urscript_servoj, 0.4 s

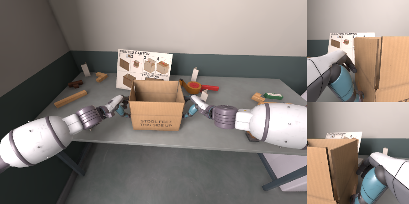R joints 90 72 -92 121 2 -32 119, 694 -236 889, 33 52 -79, 94 -21 26, 65, tips 21 15 153, 30 101 154, 6 100 154. L joints 73 52 -69 112 23 -29 81, 735 58 885, 20 -60 -77, -94 10 -32, 38, tips 16 -22 153, 20 -107 154, 8 -54 85. Torso joints 453. Base. Head -7 43. Camera 211 -10 1415, 73 -9 -68, -12 -99 0
servoj([1.5722, 1.2527, -1.6105, 2.1064, 0.0423, -0.5573, 2.0822]) # right
rq_move(116) # right
set_thumb([0.021, 0.015, 0.153]) # right
set_index([0.030, 0.101, 0.154]) # right
set_middle([0.006, 0.100, 0.154]) # right
servoj([1.2800, 0.9029, -1.1963, 1.9514, 0.4043, -0.4995, 1.4071]) # left
rq_move(173) # left
set_thumb([0.016, -0.022, 0.153]) # left
set_index([0.020, -0.107, 0.154]) # left
set_middle([0.008, -0.054, 0.085]) # left
set_torso([0.453])
set_base([0.000, 0.000, 0.0000])
set_head([-0.1199, 0.7461])

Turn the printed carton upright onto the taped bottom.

servoj([1.5513, 1.2702, -1.5889, 2.1122, 0.0250, -0.5590, 2.1154]) # right
rq_move(119) # right
set_thumb([0.041, 0.019, 0.153]) # right
set_index([0.030, 0.104, 0.154]) # right
set_middle([0.006, 0.103, 0.154]) # right
servoj([1.2881, 0.9302, -1.2053, 1.9627, 0.4480, -0.4751, 1.3982]) # left
rq_move(178) # left
set_thumb([0.022, -0.017, 0.153]) # left
set_index([0.022, -0.098, 0.155]) # left
set_middle([0.008, -0.054, 0.089]) # left
set_base([0.000, 0.000, -0.0002])
